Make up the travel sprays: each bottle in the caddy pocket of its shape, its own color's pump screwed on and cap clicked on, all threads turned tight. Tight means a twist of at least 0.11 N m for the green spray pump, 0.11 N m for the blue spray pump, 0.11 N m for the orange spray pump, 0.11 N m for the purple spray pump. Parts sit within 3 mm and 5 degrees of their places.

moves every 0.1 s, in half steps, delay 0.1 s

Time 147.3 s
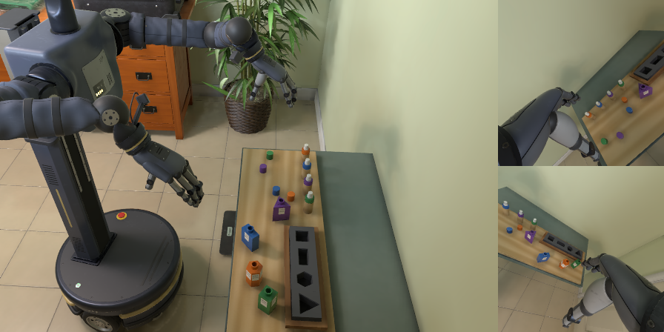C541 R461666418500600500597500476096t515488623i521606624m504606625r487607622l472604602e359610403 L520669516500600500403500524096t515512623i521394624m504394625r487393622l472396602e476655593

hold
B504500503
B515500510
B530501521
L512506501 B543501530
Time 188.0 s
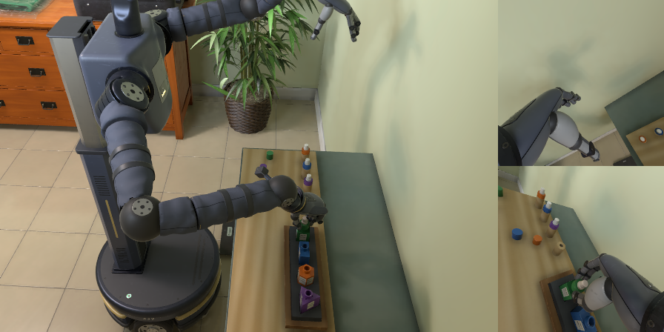C541 R541718440501600500589499546020t514530624i524564625m506564625r490543556l478541551e447664395 L565632544500600500400500503096t515512623i521394624m504394625r487393622l472396602e507632600

R498504500500576500500t503511497
R500502502500582500500
R500504502500586500500
R500504502500586500500
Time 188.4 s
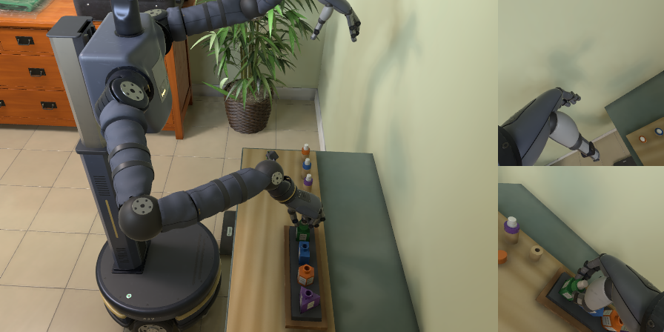C541 R541718440501600500599499488020t515530624i524564625m506564625r490543556l478541551e451666397 L565632544500600500400500503096t515512623i521394624m504394625r487393622l472396602e507632600

R500502502500586502500e556536533
R500502502498586502500t502512497i499494498
R500504502498584502500
R500502502498584500500e566530551
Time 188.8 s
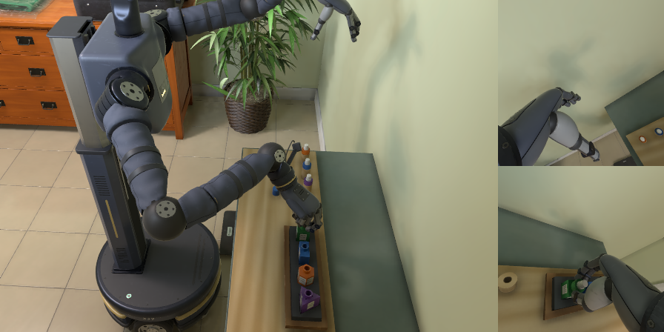C541 R541718440501600500577499437020t516530624i524564625m506564625r490543556l478541551e460672403 L565632544500600500400500503096t515512623i521394624m504394625r487393622l472396602e507632600

R500502502498580500500m500493498
R500502502500570502500t502513496i499493498m500493497
R500502502500562502500e550478530
R500504502500566502500e559424518
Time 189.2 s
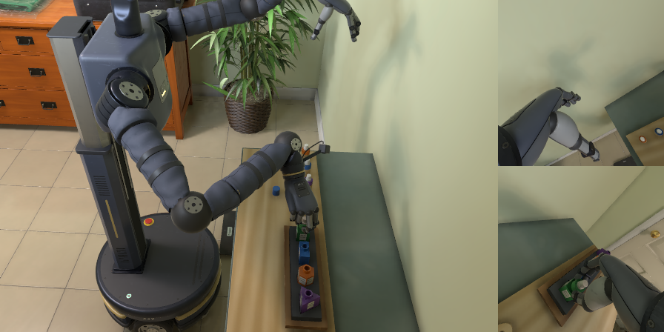C541 R541718440501600499524499403019t515530624i524564625m506564625r490543556l478541551e475675414 L565632544500600500400500503096t515512623i521394624m504394625r487393622l472396602e507632600

R500504500500576502500t502514496e564406523
R500502500500582502500t502515496i498492498m500492497e558420532
R502502500500586502500e549440538
R502502500500576500500e539462537
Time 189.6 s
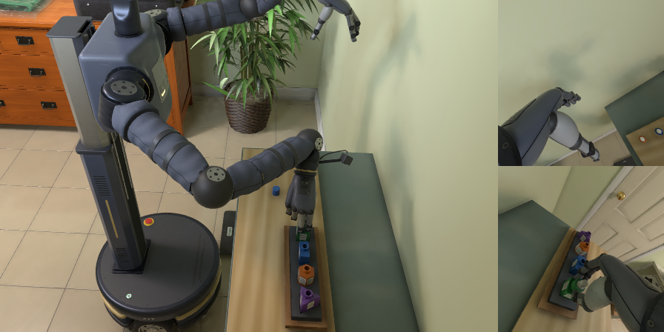C541 R541718440500600499467499406019t516530624i523564625m506564624r490543556l478541551e487658421 L565632544500600500400500503096t515512623i521394624m504394625r487393622l472396602e507632600

R500500500500560500500e524474525
R500502500502542500500t501508498i500496499m500496499
R500502500502522502500t500501500i501500500m500500501
R500502500500508502500t500499500i500502500m500502500
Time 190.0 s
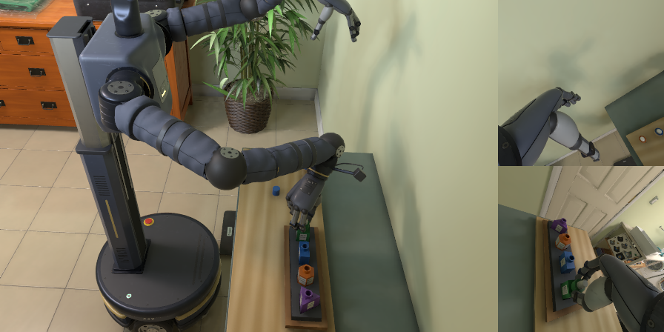C541 R541718440500600499432499427020t516529624i523564625m506564625r490543556l478541551e490655425 L565632544500600500400500503096t515512623i521394624m504394625r487393622l472396602e507632600

Rt500497500i499503500m500503500
Rt500496500i499504500m500504499
R500500500
Rm500502500r500499502l500499502
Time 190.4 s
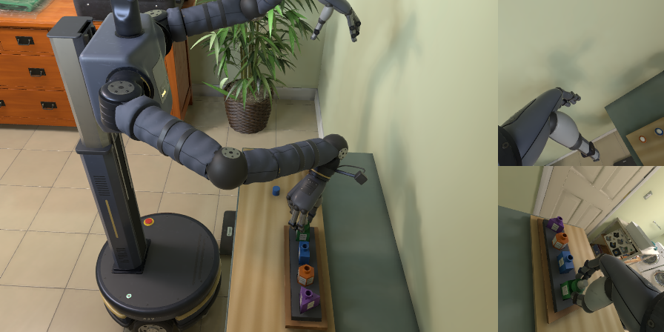C541 R541719440499600499430499428027t515526624i523568625m506568625r490543556l478541551e491655425 L565632544500600500400500503096t515512623i521394624m504394625r487393622l472396602e507632600

R500496500500490498500t500498500i501502500m500502501r500499504l500499503e499484496
R500494500502472498500r500497505l501497504
R498494500502450498500r500499506l501499505
R498498500502428500500t500499500r500500504e479478472
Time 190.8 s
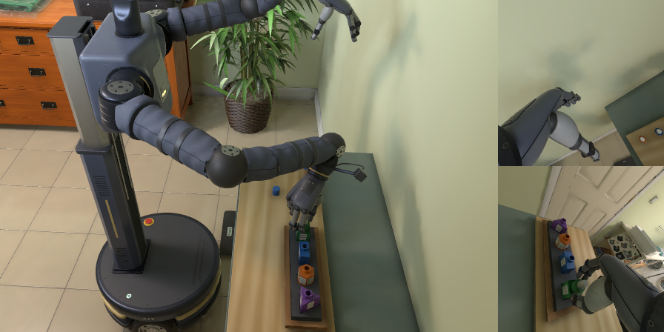C541 R542718440500600500442500419032t515524624i524570625m506570625r490540560l478539555e489652422 L565632544500600500400500503096t515512623i521394624m504394625r487393622l472396602e507632600

R500498498500416500500r500500504l500501503
R500498500500412500500r500500502l500500502
R498500500500412500500r500500502
R498500500500412500500r500500501e450482451
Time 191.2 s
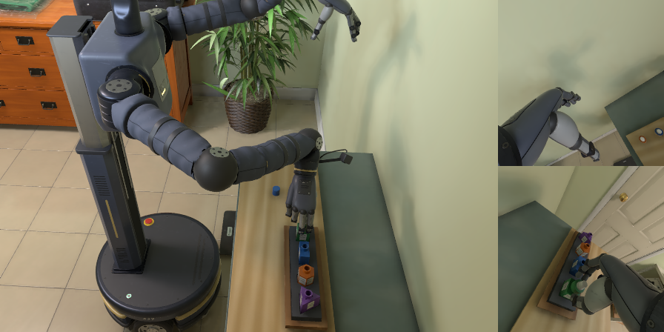C541 R541718440500600500502500400032t515523624i524571625m506571625r490540565l478539559e481648413 L565632544500600500400500503096t515512623i521394624m504394625r487393622l472396602e507631600

R498500500500410500500
R500498500500410500500
R500498498500412498500e433492455
R498500498500412498500
